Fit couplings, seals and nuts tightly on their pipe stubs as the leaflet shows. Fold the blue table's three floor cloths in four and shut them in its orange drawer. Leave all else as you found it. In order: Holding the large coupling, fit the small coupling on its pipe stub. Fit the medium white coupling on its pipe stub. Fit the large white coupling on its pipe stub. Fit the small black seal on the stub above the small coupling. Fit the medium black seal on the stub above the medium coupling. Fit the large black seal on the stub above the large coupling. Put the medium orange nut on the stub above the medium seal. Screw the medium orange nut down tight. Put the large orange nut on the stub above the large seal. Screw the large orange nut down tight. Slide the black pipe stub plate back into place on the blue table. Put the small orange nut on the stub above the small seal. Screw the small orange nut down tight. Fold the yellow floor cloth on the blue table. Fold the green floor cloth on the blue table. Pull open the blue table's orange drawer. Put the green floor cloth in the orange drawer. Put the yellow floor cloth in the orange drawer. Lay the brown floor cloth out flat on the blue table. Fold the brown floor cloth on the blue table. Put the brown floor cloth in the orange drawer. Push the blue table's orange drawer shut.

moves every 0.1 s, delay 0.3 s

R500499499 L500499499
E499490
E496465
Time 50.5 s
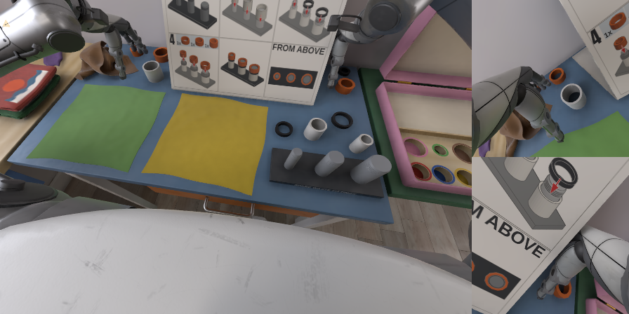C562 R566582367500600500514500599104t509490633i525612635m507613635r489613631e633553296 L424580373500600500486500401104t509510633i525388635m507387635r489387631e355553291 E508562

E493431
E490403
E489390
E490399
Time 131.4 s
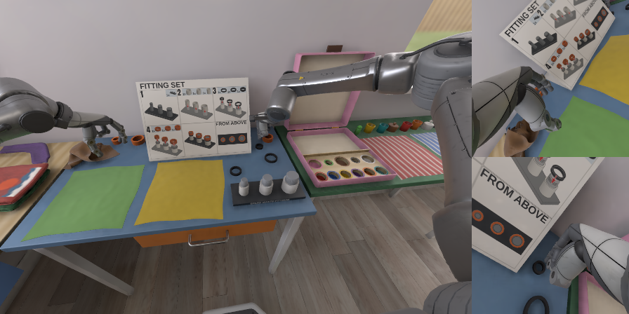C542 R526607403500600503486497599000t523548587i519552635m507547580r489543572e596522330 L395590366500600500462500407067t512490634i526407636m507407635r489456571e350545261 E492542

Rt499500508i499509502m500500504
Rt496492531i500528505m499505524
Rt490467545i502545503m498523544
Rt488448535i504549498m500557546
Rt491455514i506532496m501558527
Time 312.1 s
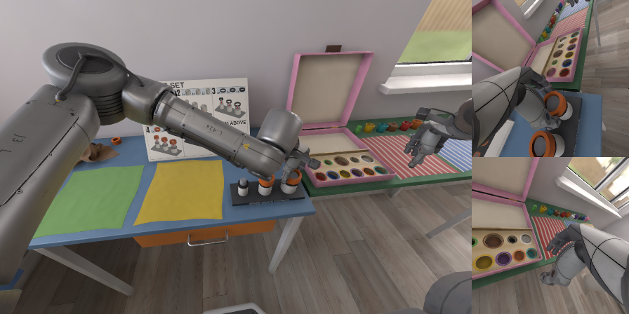C542 R629584346500600500560500580050t513517634i525584635m507584635r489544571e649527245 L543600343501600499440500420056t513486634i526413636m507413636r489456571e440526325 E492542

L500499499500448502500
L500499499500457502500
L500499498500477502500t500498500
hold
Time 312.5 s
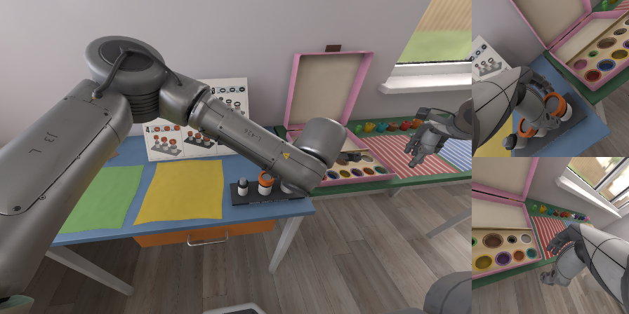C542 R629584346500600500560500580050t513517634i525584635m507584635r489544571e649527245 L544600343502600500510500400057t513486634i526413636m507413636r489456571e459523322 E492542

hold
Lt500500499i500504500m500504500
Li500507500m500507500
Li500509500m500509500
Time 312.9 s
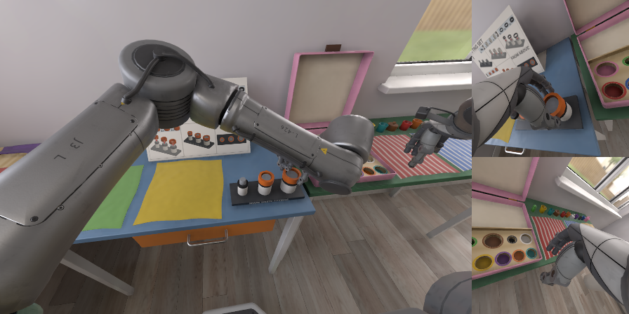C542 R629584346500600500560500580050t513517634i525584635m507584635r489544571e648527245 L544599343500600500547500412057t513486634i526413636m507413636r489456571e469524320 E492542

Lt500494500i499503499m500503499
Lt502475497i498510498m500510497r500500498
Lt504458489i498518495m499517493r500500497
Lt505453485i498523494m499522492r500500497
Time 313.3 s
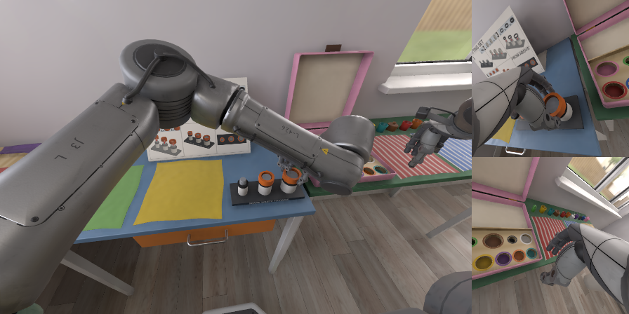C542 R629584346500600500560500580050t513517634i525584635m507584635r489544571e649527245 L544599343500600500547500412053t513486633i526418636m507417636r489456571e470524319 E492542

L499499499t504455485r500500497
Lt505454484i497526493m499524491r500500497
Lt505454484m499524492r500500497
L499499499500509500500t505454484r500499497
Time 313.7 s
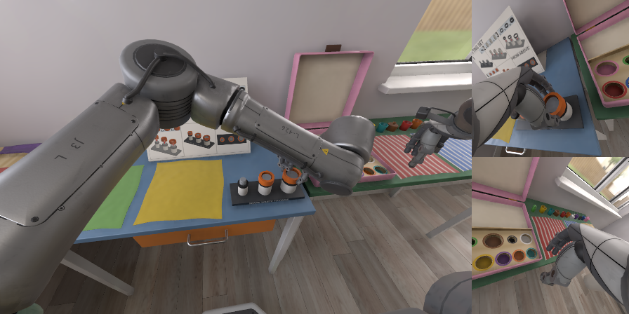C542 R629584346500600500560500580050t513517634i525584635m507584635r489544571e649527245 L544600343500600500547500412048t513483634i526418635m507418635r489456568e470524319 E492542

L499500499500529500500t504454484r500499497e477496506
L499500499500545499500t504454484r500499497
L498500499500551499500t504454484e456498509
L498500499500552499500t504454484r500499498
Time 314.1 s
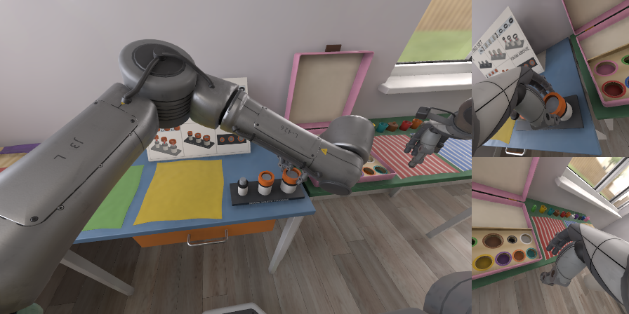C542 R629584346500600500560500580050t513517634i525584635m507584635r489544571e648527245 L544599343500600499543500410048t513482634i525418635m506418635r489456564e468524320 E492542

L498500498501552500500t504454484
L497500499500552499500t504454484r500498499e458506504
L497500499500552499500t504454484
L497500499500549499500t503454484
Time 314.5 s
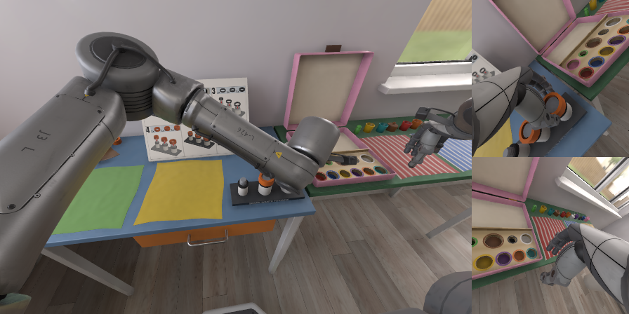C542 R629584346500600500560500580050t513517634i525584635m507584635r489544571e649527245 L544600343499600499476499403048t513483634i525418635m506418635r489455561e451522323 E492542

L497501499499542499500t503454484e491485496
L497501499499536499500t503455484e507471492
L497500500500533499500t503454484e512477493
L498500500500531500500t503455484e501511503
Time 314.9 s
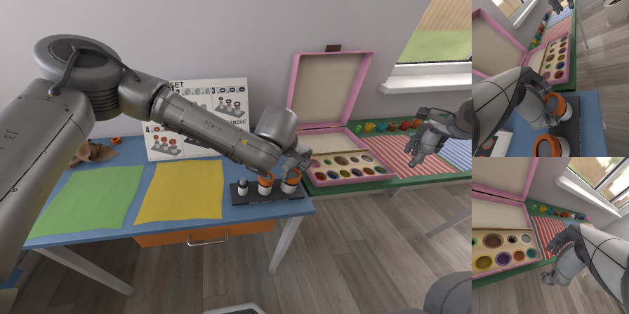C542 R629584346500600500560500580050t513517634i525584635m507584635r489544571e649527245 L544600343499600500417499444048t513482634i525418635m506418635r489453560e437522324 E492542

L498500500500531500500t503455484e492551514
L497500500499533500500t503454484e493570516
L497500500499540500500t502454484
L498500500499544500500t502455484
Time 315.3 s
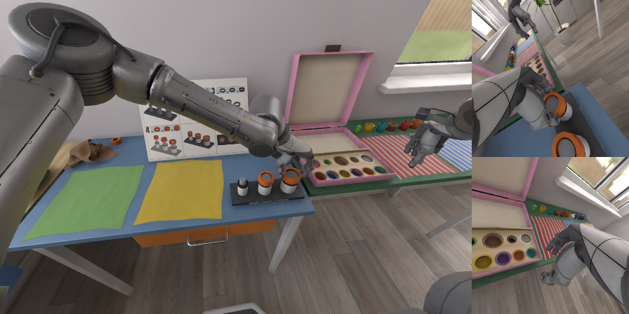C542 R629584346500600500560500580050t513517634i525584635m507584635r489544571e648527246 L543600343499600501400500490048t513482634i525418635m506418635r489453560e438516323 E492542

L498500499499531500500t502455484
Lt502455484m500524491
L498500499500502500500t502455484
Lt502455484
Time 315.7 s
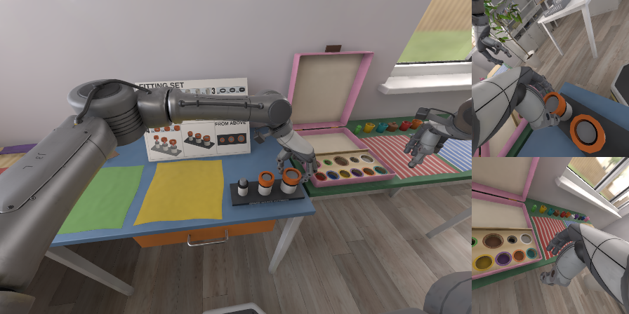C542 R629584346500600500560500580050t513517634i525584635m507584635r489544571e649527245 L544600343500600500410500544048t513482634i525418635m506418636r489453560e441541327 E492542

Lt500465490i499520496m500519494
Lt500488498i500507499m500507498
Lt500501500i499500500m499500500
Li499499500m500499500
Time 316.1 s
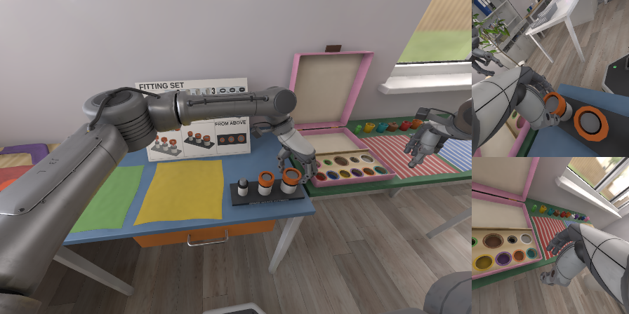C542 R629584346500600500560500580050t513517634i525584635m507584635r489544571e649527245 L543600343500600500415500553048t513482634i525418635m506418636r489453560e443543327 E492542

hold
Lt500500499i500499500m501500500
Lt500502500i500498500m500498500
Lt499506500i500495500m500495500r500502503
